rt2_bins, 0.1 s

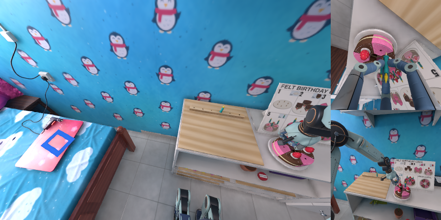R 408 -307 120, 23 -37 -90, 97 6 22, 8, tips 0 -11 146, 11 6 146, -10 6 146. Base. Camera 58 226 615, 63 14 -77, 21 -98 0

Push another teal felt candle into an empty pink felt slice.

0 126 125 127 128 128 127 255 128 128 128 128 128 128 128 128 128 128 128 128
